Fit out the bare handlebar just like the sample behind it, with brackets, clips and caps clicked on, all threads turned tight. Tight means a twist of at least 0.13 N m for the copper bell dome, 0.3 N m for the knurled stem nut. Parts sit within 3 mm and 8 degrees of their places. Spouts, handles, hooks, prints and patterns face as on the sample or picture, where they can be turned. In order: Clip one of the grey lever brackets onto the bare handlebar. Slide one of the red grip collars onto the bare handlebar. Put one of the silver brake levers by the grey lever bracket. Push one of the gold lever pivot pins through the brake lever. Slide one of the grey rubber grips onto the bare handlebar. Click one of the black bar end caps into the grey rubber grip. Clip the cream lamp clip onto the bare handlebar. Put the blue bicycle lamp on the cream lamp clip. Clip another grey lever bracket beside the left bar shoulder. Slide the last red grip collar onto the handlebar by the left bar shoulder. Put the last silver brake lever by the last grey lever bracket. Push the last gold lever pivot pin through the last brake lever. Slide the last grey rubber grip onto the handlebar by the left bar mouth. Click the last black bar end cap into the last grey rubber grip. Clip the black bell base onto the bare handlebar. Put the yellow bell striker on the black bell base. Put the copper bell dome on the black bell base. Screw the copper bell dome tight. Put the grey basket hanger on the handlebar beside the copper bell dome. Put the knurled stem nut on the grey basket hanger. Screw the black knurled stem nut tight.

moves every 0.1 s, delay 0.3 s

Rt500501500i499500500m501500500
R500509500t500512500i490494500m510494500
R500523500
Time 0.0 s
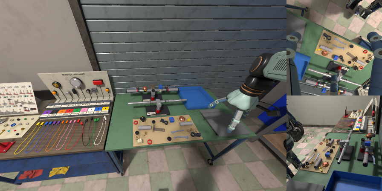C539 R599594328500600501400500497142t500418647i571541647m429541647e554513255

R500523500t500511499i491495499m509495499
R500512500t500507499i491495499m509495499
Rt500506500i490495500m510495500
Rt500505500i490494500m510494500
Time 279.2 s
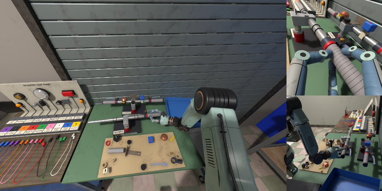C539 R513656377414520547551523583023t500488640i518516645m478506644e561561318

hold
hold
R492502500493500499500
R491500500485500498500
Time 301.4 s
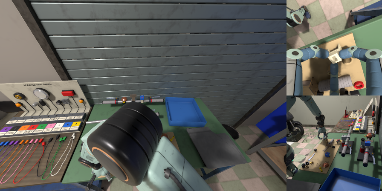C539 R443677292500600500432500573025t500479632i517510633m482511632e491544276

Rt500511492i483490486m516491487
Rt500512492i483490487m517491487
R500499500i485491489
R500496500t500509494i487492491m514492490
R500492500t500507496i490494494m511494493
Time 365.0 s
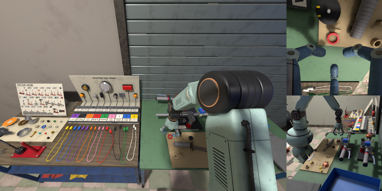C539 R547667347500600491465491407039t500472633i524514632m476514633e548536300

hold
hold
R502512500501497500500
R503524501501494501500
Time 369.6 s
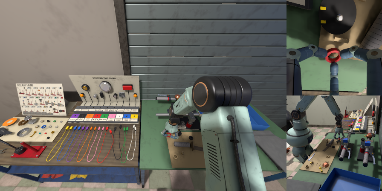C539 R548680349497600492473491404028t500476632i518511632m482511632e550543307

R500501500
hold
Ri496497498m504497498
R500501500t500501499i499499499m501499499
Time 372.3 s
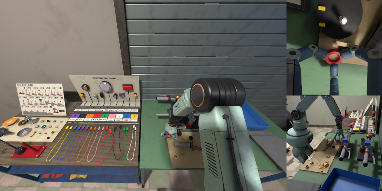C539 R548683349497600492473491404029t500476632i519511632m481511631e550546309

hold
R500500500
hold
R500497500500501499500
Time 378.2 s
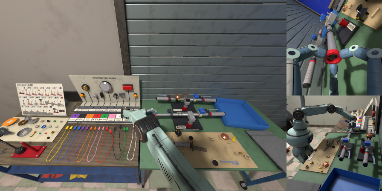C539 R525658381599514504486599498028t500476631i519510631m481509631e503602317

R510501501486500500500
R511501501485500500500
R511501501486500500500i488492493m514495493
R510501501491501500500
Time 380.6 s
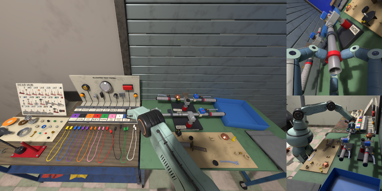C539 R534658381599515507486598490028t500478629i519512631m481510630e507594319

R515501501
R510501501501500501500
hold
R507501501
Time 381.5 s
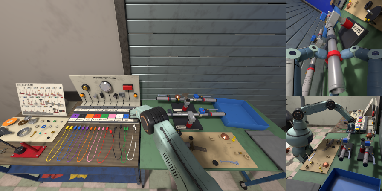C539 R540658381598515509485599498028t500478629i519512631m481510630e510590319

R502501501
hold
R498499500500501506500
R495497500499502512500
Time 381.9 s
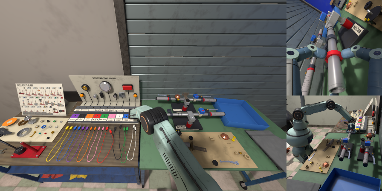C539 R540658381599515509485599498032t500475630i521512631m479511630e510591319

R494494499499503518500
R493493499499504521500t500501500
R493493499498504522500t500500501i501501501m499501501
R493494500498503520500t500499502i502501501m498502501
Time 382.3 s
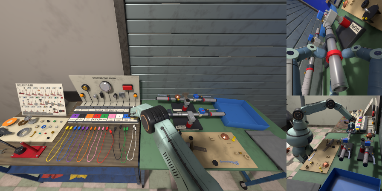C539 R539658381597523507477597497033t500474630i521513631m479511630e510587319

R496496500499502513500t500498502m498502502
hold
Rt500499501i501500501m499501501
Rt500499501
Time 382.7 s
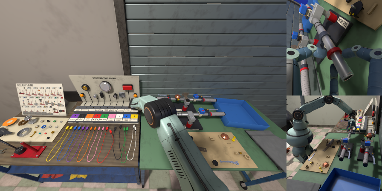C539 R536656381586552502449586497034t500475631i522513632m478512631e514573316

Rt500506501i497498501m504498501
R501501500t500506500i496497500m504498500
R502502500t500505500i496497500m504497500
R503502500t500501499i497498498m503498498
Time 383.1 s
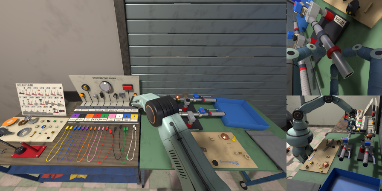C539 R535656381583555501445583498038t500473632i523514633m477513632e515571316

Rt500504497i492496495m508495495
R502500500t500508495i487493492m513493492
R503499500t500509495i488493492m513493491
R502499500t500506497i490495494m511494493
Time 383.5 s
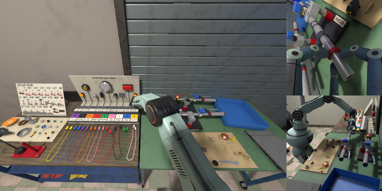C539 R536656381583555501445583498027t500479632i519511632m481511632e515572316

Rt500497503i501501502m499500502
Rt500496504m499500502
Rt500495504i502502503
R502500500t500498501
R505501500m500501500
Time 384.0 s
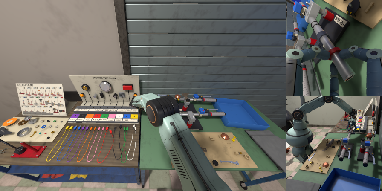C539 R537656381583555501445583498023t500482630i517510631m482510632e516571316

R508501500t500501499i500500499
R510501500i499499499
R512500500
R514500500
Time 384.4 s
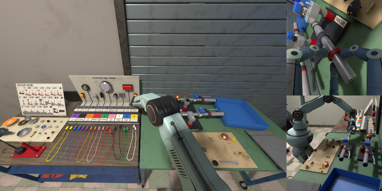C539 R538656381583555501445583497028t500478633i519511634m481510633e516571316

R517501500i497496500m503497500
R520502501m504495500
R517501500i495495499m505494500
R512501500i493495498m507495499
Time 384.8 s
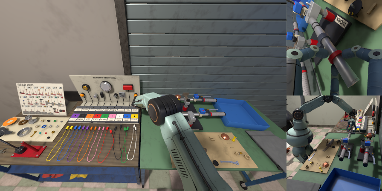C539 R540656381583555502445583498031t500479633i520514632m479514633e518570316

Ri497499499
Ri500501500m502499499
hold
Rt500494500i505505500m496503499
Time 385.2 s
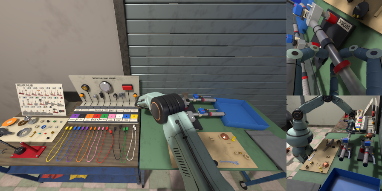C539 R546657381583555501445583498026t500479633i518509633m481510633e520569317

Rt500491500i509507499m492506498
Rm491506498
Ri505503500m495504500
Ri501500500m498501501
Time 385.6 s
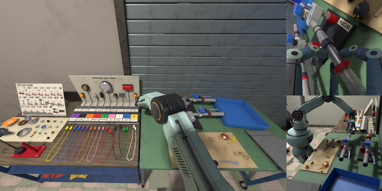C539 R546657381583555501445583498027t500478633i519510633m481510633e520569317

hold
hold
hold
R498500500
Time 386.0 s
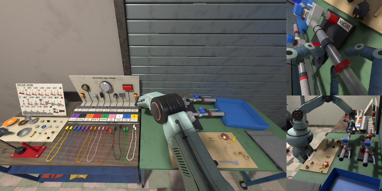C539 R546657381583555501445583498045t500470632i526515632m474515633e520569317

R491499500
R483498500500500499500
R480497499
R479497499500500499500
R479497500501500499500
R481497500501500499500
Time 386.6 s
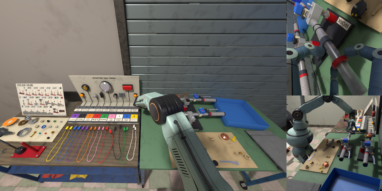C539 R542656381584555501445584498044t500470632i526515632m474515633e518570317

R488498500500500499500
hold
hold
hold
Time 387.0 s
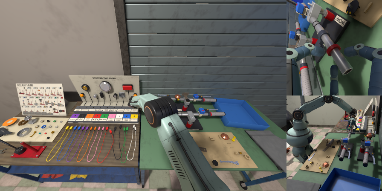C539 R533655381584553502447585498044t500470632i526515632m474515633e514572316

hold
hold
Rt500498502i502501502m498501502
Rt500488510i511506510m489506510
Rt500474514i527516515m473516515
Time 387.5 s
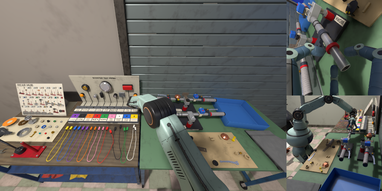C539 R532655381585553502447585498044t500470632i526515632m474515633e513573316

Rt500456512i536521513m464521512
Rt500463505i533519505m467519504
Rt500476499i521512499m479512499
Rt500490498
hold
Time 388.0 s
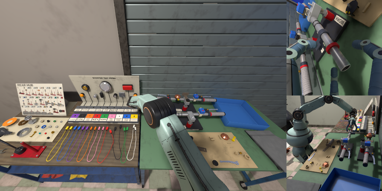C539 R532655381585553502447585498099t500444647i550529648m450529648e513573316

hold
Rt500503500i500500499m500500499
Rt500508502i493496502m506497502
Rt500519506i487492505m513492505
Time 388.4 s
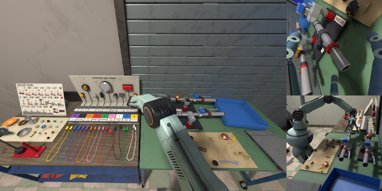C539 R532655381585553502447585498142t500419647i571541647m429541647e513573316

Rt500519505i487492504m513492504
Rt500519504i487492503m513492503
Rt500520503i486492503m514492503
Rt500519502i486492502m514492502
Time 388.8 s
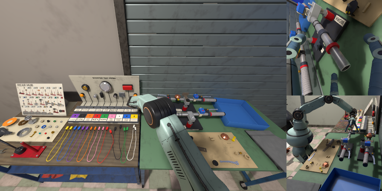C539 R532655381585553502447585498134t500427649i565538648m434538648e513573316

Rt500515500i486492501m514492501
Ri486492500m514492500
Rt500505498i486492499m514492499
Rt500506498i487493499m513493499
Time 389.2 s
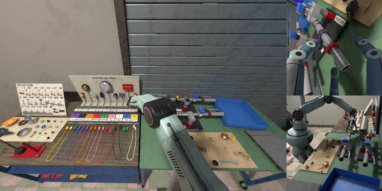C539 R532655381585553502447585498086t500455654i547527653m453527653e513573316

Rt500508497i489494498m512493498
Rt500517495i485491495m516491495
Rt500515495i488493495
R501499500
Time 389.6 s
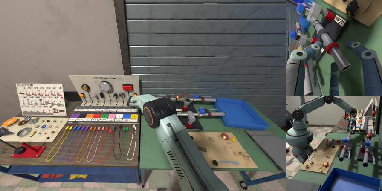C539 R532655381585553502447585498056t500464652i531518652m468518652e513573316

hold
hold
Rm502499499
Ri498499499
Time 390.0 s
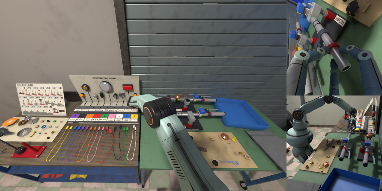C539 R532654381585553502447585498026t500480647i519511647m481511647e513573316

hold
Rm502499499
R501500500i498499499
R503500500
R504500500i497499499m503499499
R504500500
R503500500
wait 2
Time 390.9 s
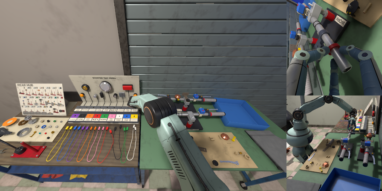C539 R533654381585553502447585498025t500480646i518510647m482510647e514572316

hold
R503500500t500502499i496498499m504498498
R505500500t500507497i491495496m509495496
R507501500t500511495i486492492m515492492
R507501500t500512494i483491490m518490490
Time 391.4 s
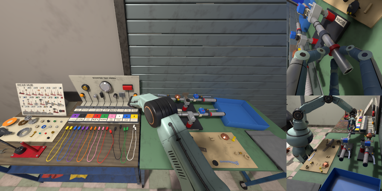C539 R534654381585553502447585498025t500480646i518510646m482510647e514572316

R508500501t500508496i484492491m517492491
R509500501t500508497i482491491m518492491
R511501500t500508497i481489490m520491490
R513501500t500508496m520490489
